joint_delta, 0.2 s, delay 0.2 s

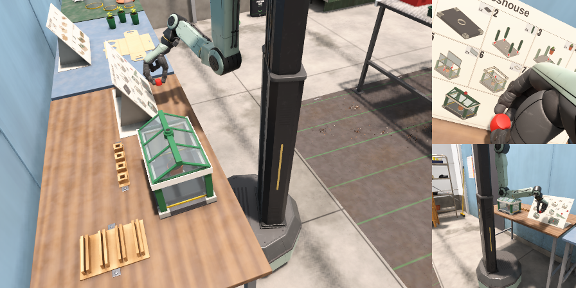R joints 56 -3 105 37 -90 -52, 396 -220 134, -2 20 -98, 100 7 0, 23, tips 18 33 149, 31 75 150, 7 76 149, -13 51 67. Torso joints 836. Base. Camera 99 1037 857, 3 -74 -67, -100 1 -6

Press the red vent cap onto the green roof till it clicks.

R397471617515412535485t502520495i498490497m500492497r500500500 B500500500
